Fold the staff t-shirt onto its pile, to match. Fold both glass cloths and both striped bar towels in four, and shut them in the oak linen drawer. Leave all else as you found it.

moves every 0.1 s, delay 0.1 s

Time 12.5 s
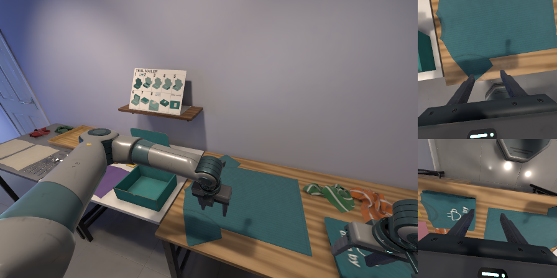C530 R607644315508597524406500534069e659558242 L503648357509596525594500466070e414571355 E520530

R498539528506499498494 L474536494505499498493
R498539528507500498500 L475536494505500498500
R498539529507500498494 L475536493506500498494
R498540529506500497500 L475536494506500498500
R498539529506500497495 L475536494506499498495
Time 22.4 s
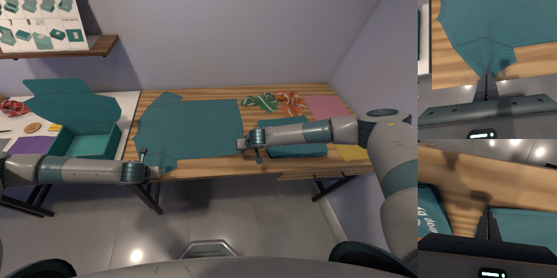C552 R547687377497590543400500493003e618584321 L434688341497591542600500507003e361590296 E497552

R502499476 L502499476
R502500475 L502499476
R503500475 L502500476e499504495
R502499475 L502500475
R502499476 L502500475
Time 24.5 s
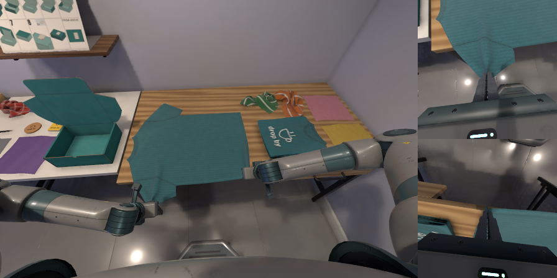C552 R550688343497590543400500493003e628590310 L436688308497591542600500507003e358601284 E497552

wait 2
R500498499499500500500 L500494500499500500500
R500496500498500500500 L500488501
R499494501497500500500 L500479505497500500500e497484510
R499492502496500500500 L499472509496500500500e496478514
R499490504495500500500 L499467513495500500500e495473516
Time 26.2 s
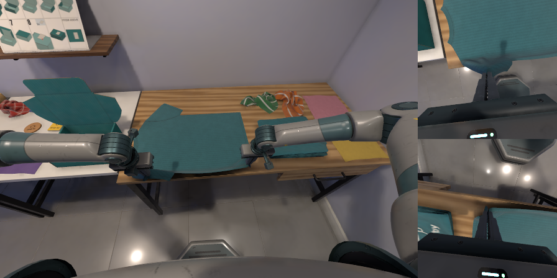C552 R549677354499599516400500493003e624574320 L435657333499599516600500507003e356571299 E497552

R498493516491500499500 L498485537491500499500
R498495516490500499500 L498489538491500499500
R499496517490500499500 L497492539490500499500e517489522
R499498517489500500500 L497496539490500499500
R499499517489500499500 L497497539490500499500
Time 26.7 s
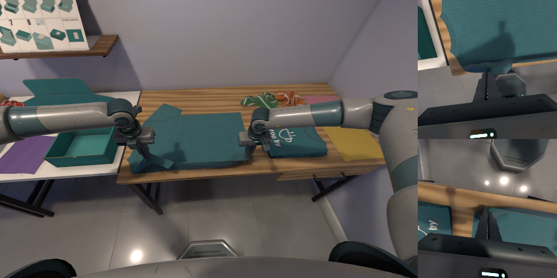C552 R548675361500600501400500493003e617571326 L434653350500600501600500507003e362565307 E497552

R499499517489500499500 L497499538489500500500
R499499517489500499500 L497500539489500500500
R499500516489500499500 L497501539489500500500
R498501516490500499500 L497503538490500499500
R498503515491500499500 L498507535491500499500
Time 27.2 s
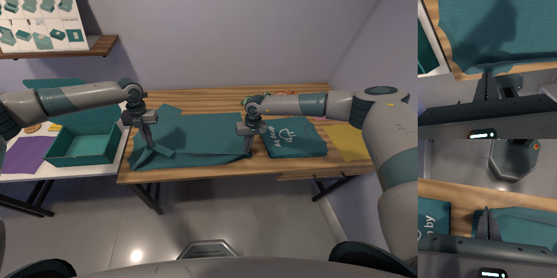C552 R548675369501599483400500493003e607573331 L432654368501598483600500507003e375566318 E497552

R499504513491500499500 L498509531492500499500
R499503510493500499500 L498508524494500500500
R499502507495500500500 L498506517496500500500
L499503509498500501500
Le512500507
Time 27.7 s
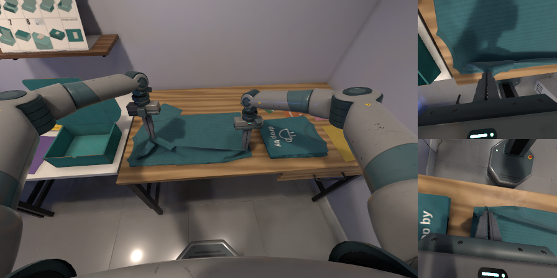C552 R547677373502596473400500493003e599576334 L432657378502596473600499507003e387570325 E497552

hold
hold
hold
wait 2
L500499498
R501499497 L500499497 B502500500
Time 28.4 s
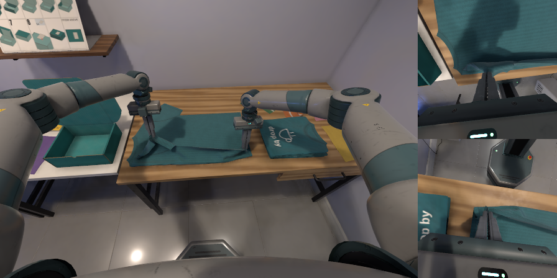C552 R547677374502596473400500493003e599576334 L432657378502596473600500507003e388569326 E497552

R501499496 L500499495 B503500500
R501499495 L500500495 B504500500
R500499494 L501500494 B504500500
R500499492 L501499493 B505500500
R500499491 L501498491 B506500500
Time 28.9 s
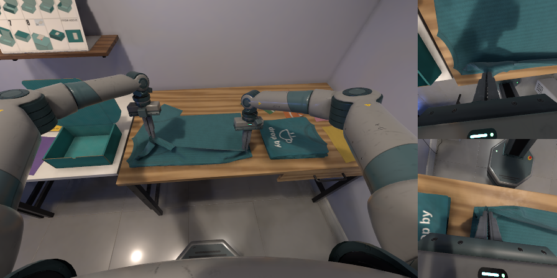C552 R548677372502596473400500493003e600576334 L432658377502596473600500507003e386569325 E497552

R501499490 L500498490 B508500500
R501499490 L500499489 B508500500
R501499489 L501500489 B509500500
R501499488e502498500 L501499487 B510500500
R501499486 L501498486 B511500500
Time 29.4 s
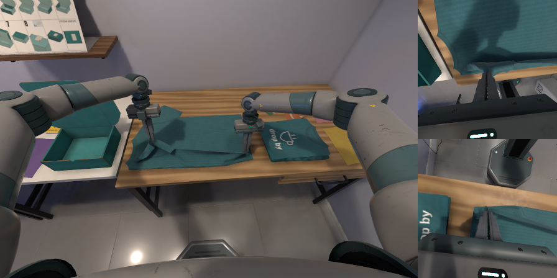C552 R548677368502596473400500493003e603575333 L432658373502596473600500507003e383569324 E497552

R501499486499500500500 L501499485 B511501500
R501499484 L501499484 B511501500
R501499484 L500499484499500499500 B512500500
R501499483 L500499483 B513500500
R502499482 L502499482 B514500500
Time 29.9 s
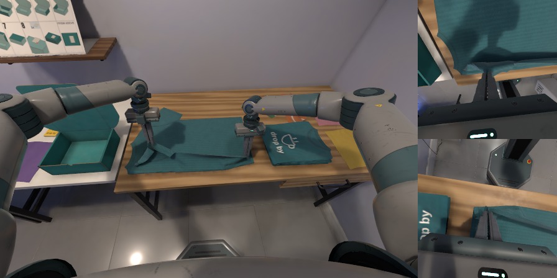C552 R548677362502596473400500493003e606574332 L432658367502596473600500507003e379569321 E497552

R501499482 L502499482 B515500500
R501499481 L501499481e492496495 B515500500
R501499480 L501499480e492496495 B515500500
R501499479 L501498479e492499494 B516500500
R502498479 L501498479e492501493 B517500501
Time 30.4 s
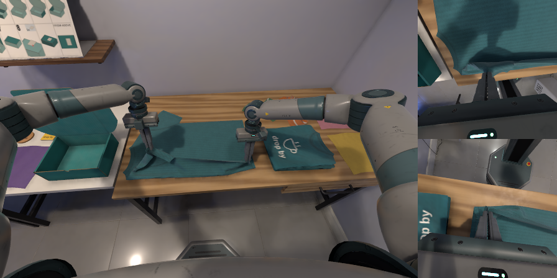C552 R548677354502596473400500493003e611574330 L432657359502596473600500507003e374568318 E497552

R502499479 L501499479 B517500500
R501500479 L502500479 B516500500
R501500478 L502499478 B517501500
R501499477 L502499477 B517501500
R501499478 L501499477 B517500500
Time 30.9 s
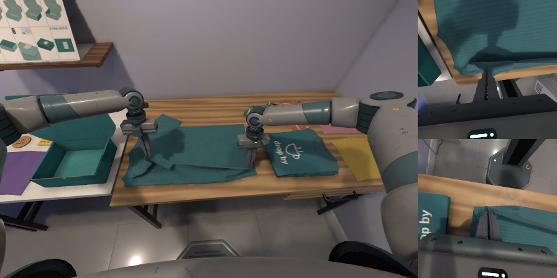C552 R549677345502596473400500493003e615574327 L433658350502596473600500507003e369569315 E497552

R501499478 L501499478 B517500500
R502499478 L502499477 B518500500
R502499478 L502499478 B518500500
R502499478e505499497 L501499478 B517500500
R502499477 L501499478 B517500500
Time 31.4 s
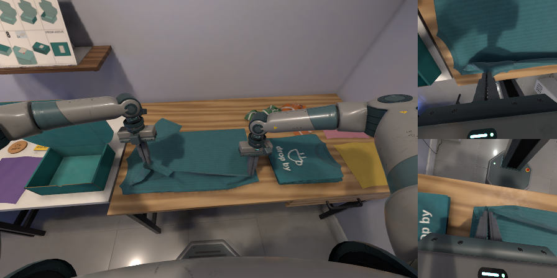C552 R549677336502596473400500493003e618574325 L433658340502596473600500507003e365569311 E497552

R502499477 L501499477 B517500500
R501499478 L501499478 B517500500
R501500479 L502499479e494497495 B517501500
R501499479 L502499479e496498496 B516501500
R501499480 L501499480 B516500500
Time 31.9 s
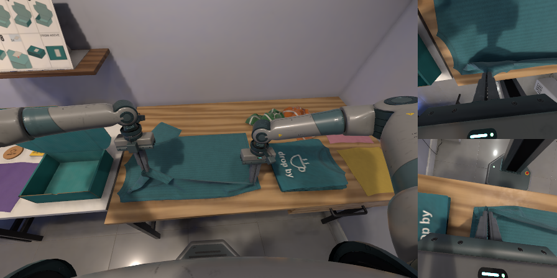C552 R550677326502596473400500493003e621574323 L434657331502596473600500507003e362568308 E497552

R501499479 L501499479 B515500500
R502500480 L502499480 B515500500
R502500481 L502499481 B514500500
R501499482 L501499482 B514500501
R501499484 L501499483 B513500500
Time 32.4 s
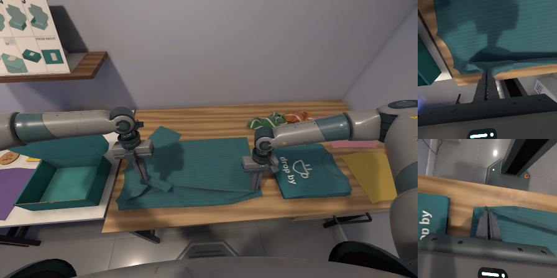C552 R550677318502596472400500493003e624576321 L434658323502596472600500507003e359569304 E497552

R500499484 L501499484 B513500500
R501499484 L501499484 B512500500
R501499485 L501499485 B511500500
R501499486 L501499485 B510500500
R501499486 L501499486 B510501500
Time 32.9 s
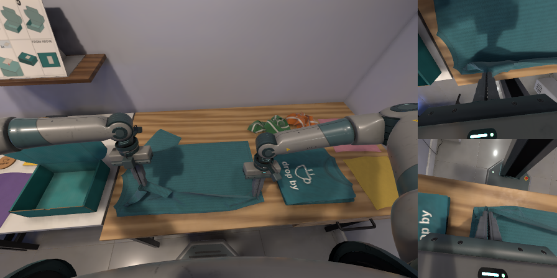C552 R550677311502596472400500494003e625577319 L434657316502596472600499507003e358570302 E497552

R501500488 L501500488 B509501500
R501500489 L500500490 B508500500
R500499490 L500499490 B507500500
R501499491 L501498490 B506500500
R501499492e498498502 L501499492 B505500500
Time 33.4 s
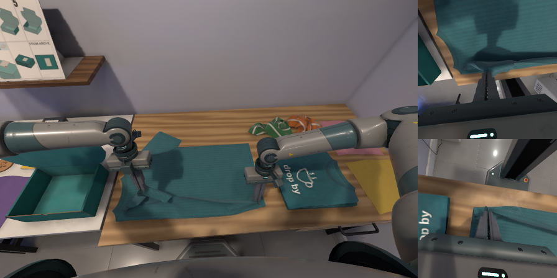C552 R550677307502596472400500493003e626578317 L435658311502596472600499507003e357570300 E497552

R501499493e499497502 L501499493 B505500500
R500499495e499499501 L501499495 B504500500
R500499496 L500499496 B503500500
hold
L500499497
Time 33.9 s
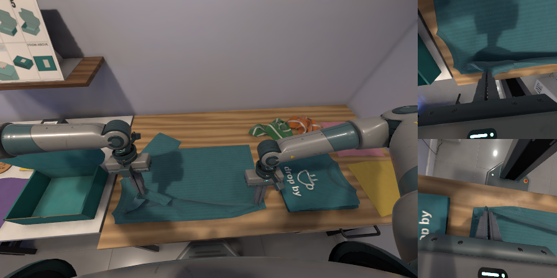C552 R551677305502596472400500493003e626577317 L435658309502596472600499507003e356571299 E497552

hold
hold
hold
hold
hold
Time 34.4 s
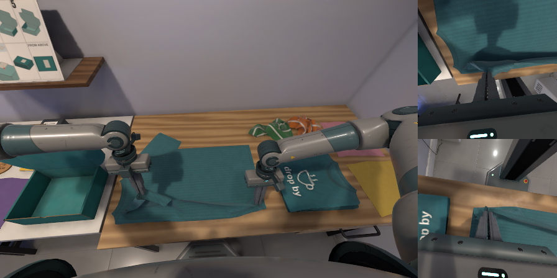C552 R551677305502596472400500493003e626577317 L435657309502596472600499507003e356571299 E497552

hold
hold
R500500501498500500500 L500500503499500500500
R500501504496500500500 L500501509496500500500
R501503508493500500500 L500503517493500500500
R501505511491500499500 L500506523490500500500
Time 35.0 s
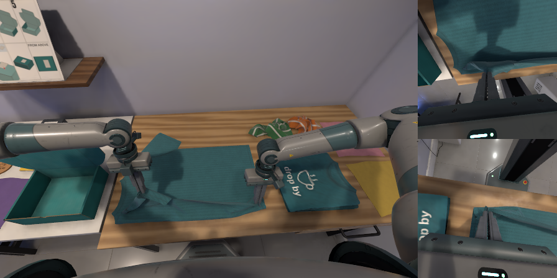C552 R551678306502595468400500493003e626577318 L435658312502595468600500506003e358571302 E497552

R501507514489500499500 L499510527489500499500
R500507514487500499500 L499512529488500499500
R500508513486500499500 L499515528487500499500
R500508512486500499500 L499518526486500499500
R499508511486500499500 L499522524486500499500
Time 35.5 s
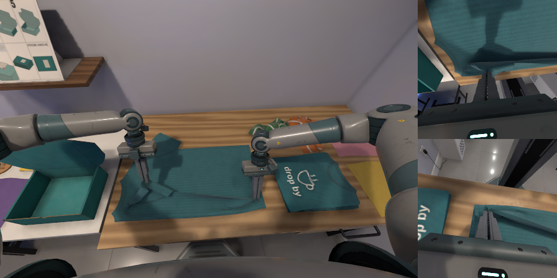C552 R551681312503586450400500494003e619580322 L434664324503586450600500507003e368576310 E497552

R499508510486500499500 L498525523486500499500
R499508508486500499500 L498527520486500499500
R500509507487500499500 L498528518487500500500
R500509505487500499500 L499530514488500500500
R499510505488500499500 L499531512489500500500
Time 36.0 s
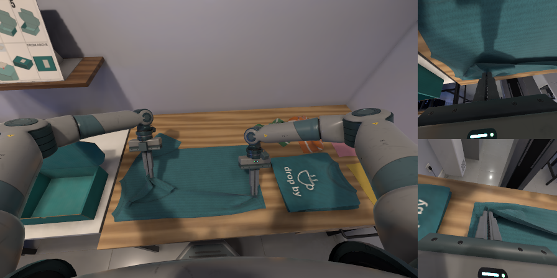C552 R551685316504573432400500494003e609587325 L434676334505573432600500507003e385588319 E497552

R499510503489499499500 L499531508490501500500
R500509502491499499500 L500529505491501500500
R500507500493500499500 L500523502493501500500
R500505499495500499500 L499516500496500500500
L499508499498500500500
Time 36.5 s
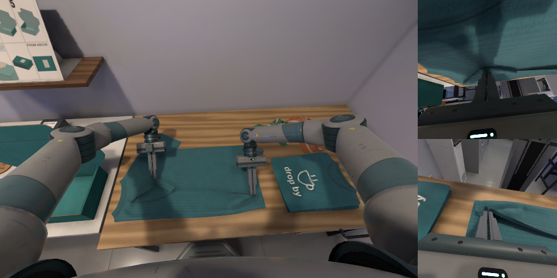C552 R550689317505563422400500494003e600594327 L433688336505562422600500507003e403599322 E497552

hold
R500500499 L500500498
hold
hold
R500498497 L500497495e500496502
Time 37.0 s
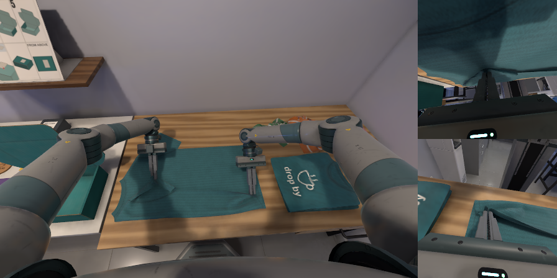C552 R550690317505562422400500493003e599595327 L433689336505562422600500507003e404600322 E497552

R501496495 L501493491e492493500
R501493491501500500500 L501487484501500500500
R501491488 L502481477501500500500
R501489485501500501500 L502478471502500500500
R501489484501500501500e511491499 L502476468
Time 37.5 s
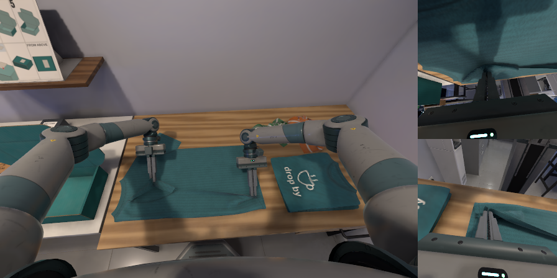C552 R551687314505563423400500493003e603593326 L434684329504564423600501506003e393595320 E497552

R501490484502500501500 L503475468
R501491484 L503474468501499499500
R502492484501500500500 L503474468
R501493484 L503473467
R501493484 L503472467499500500500e479486490
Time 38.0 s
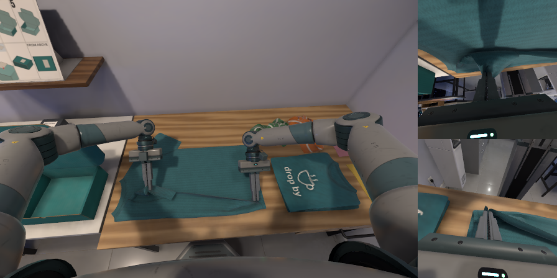C552 R551683307505565424400500493003e608589325 L435673315505565425600500507003e378588313 E497552

R501494484 L503471468e481485491
R502494484 L503471468e482485491
R502495484 L503472467
R502496483 L503475467
R501496482 L503479466
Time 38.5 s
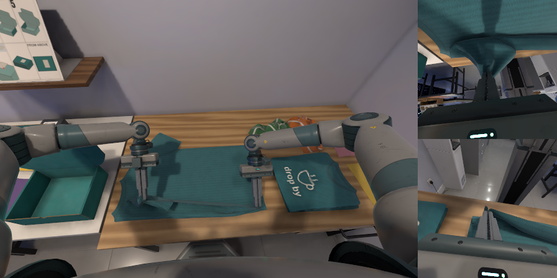C552 R552681300505565424400500493003e612588323 L436661301505565424600500506003e369582308 E497552

R501498481 L503486465
R501499480 L504492464
R502502478 L504498463
R502504477 L503501462
R502506476 L503503463
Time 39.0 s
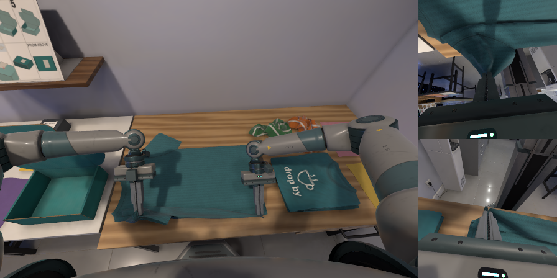C552 R552682292505565424400500493003e615590321 L437658286505565424600500506003e363582303 E497552

R502507477 L503504464
R501506481 L502505471
R501504486e500502499 L501504479
R501502492 L501503489
hold
